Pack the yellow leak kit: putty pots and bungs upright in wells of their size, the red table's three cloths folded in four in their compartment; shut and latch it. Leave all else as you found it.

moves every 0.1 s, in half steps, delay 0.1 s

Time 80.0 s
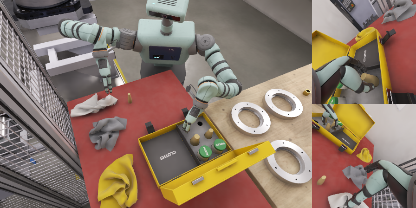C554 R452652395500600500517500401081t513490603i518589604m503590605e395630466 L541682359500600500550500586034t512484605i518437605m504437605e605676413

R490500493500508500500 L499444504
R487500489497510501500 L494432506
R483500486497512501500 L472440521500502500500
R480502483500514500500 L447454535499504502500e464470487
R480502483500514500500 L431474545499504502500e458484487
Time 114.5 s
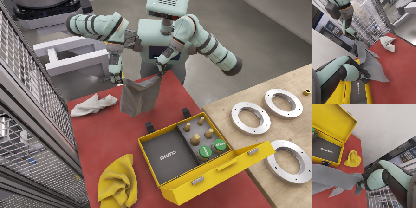C554 R468632380500600500483500401000t513531605i518540605m504540606e416613447 L512635400500600500576500565000t510452602i518460605m504467602e590634412

R512484523 L521468519
R509488518 L517476514
R507490511502500501500 L512484510
L506492506
R501496503
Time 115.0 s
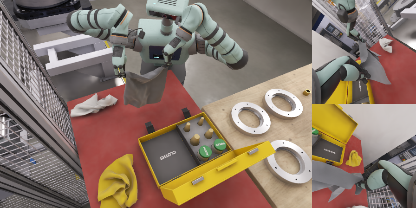C554 R471629385500600500482500402000t513531605i518540605m504540606e417611448 L517629404500600500576500564000t510452602i518460605m504467602e593630415

hold
hold
hold
hold
hold
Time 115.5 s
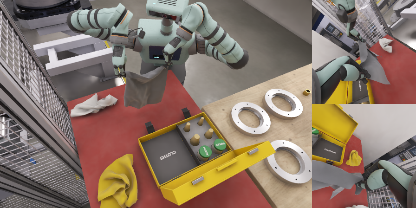C554 R470629385500600500483500402000t513531605i518540605m504540606e417611448 L517629404500600500576500565000t510452602i518460605m504467602e593630415

hold
hold
hold
hold
hold
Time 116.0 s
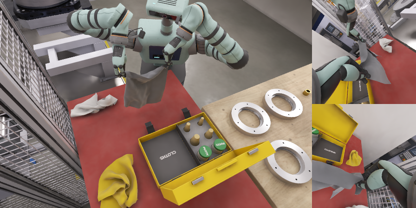C554 R470629385500600500483500402000t513531605i518540605m504540606e417611448 L517629404500600500576500564000t510452602i518460605m504467602e593630415

hold
hold
hold
hold
hold
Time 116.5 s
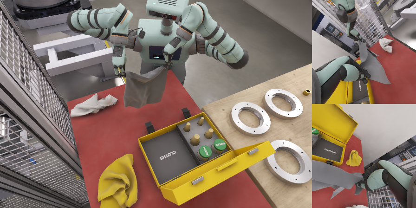C554 R470629385500600500483500402000t513531605i518540605m504540606e417611448 L517629404500600500576500564000t510452602i518460605m504467602e593630415

hold
hold
hold
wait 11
R506498496 L506496496500504500500
R512498487 L513496485500508500500
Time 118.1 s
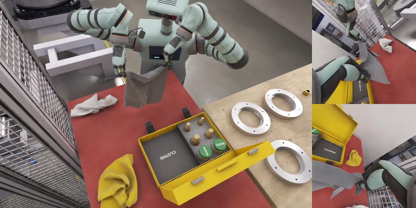C554 R471629384500600500483500402000t513531605i518540605m504540606e418611448 L517629403500600500577500563000t510452602i518460605m504467602e593630414

R519496474 L521498475500512500500e503526490
R526496466 L525498468500516500500e502534488
R529498461 L529498463500518500500e502536488
R530498459 L531498462500518500500
R530498457 L531502464500522500500
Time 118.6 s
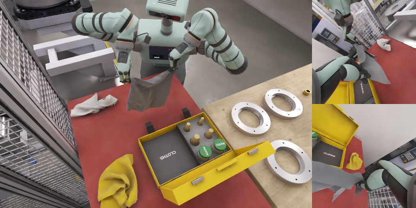C554 R477629374500600501483501402000t513531605i518540605m504540606e426610441 L524629394500600500586500551000t510452602i518461605m504467602e595637412

R529502461 L529510467498522499500
R521520475 L518528485498520499500
R511536493 L503540505500516500500
R499544510 L492544518500514500500
R489546522 L487542527500512500500
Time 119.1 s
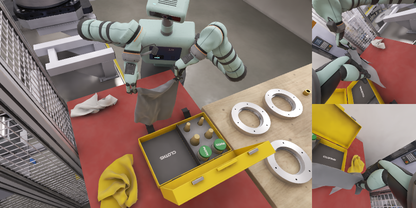C554 R482636369500600500482500402000t513531605i518540605m504540606e429613437 L527638390500600500594500535000t510452601i518461605m504467602e597647410

R484542531503500499500 L485538533501510498500e496540494
R482538536507500498500 L484534537501510498500
R483534539507500498500 L483534539500510500500
R484534537506500500500 L484536537500508500500
R484536537506500500500 L484534537502508501500
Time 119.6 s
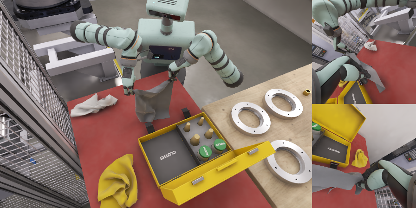C554 R477648378501600504483504402000t513531605i518540605m504540606e419617440 L523649400500600499596500527000t510452601i518461605m504467602e596656409

R484536537509500499500 L484532537502510501500
R483534539509500499500 L484532537500510500500
R482534538507500498500 L484534537500510500500e487536496
R482534536507500498500 L485534539500510500500e484538497
R484534537506500500500 L484534537502510501500e486536498
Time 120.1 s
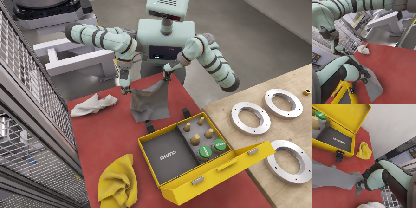C554 R472659388503599510483511402000t513531605i518540605m504540606e411622444 L518659410500600499598500518000t510452601i518461604m504467602e594664409

R484534537506500500500 L484532537502508501500e487532500
R484534537509500499500 L486534537500508500500e487532500
R487528534 L488528532500508500500e487528502
R489524528504500499500 L490524526501508498500e487526502
R491516520504500499500 L493516521
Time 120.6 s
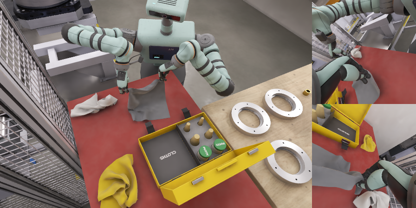C554 R468668396503599515483516403000t513531605i518540605m504540606e405626449 L514668418500600499599500510000t510452601i518461604m504467602e591671409

R495510515 L495512515502504501500
R499504508502500501500
R501500503 L501498504500500500500
hold
hold
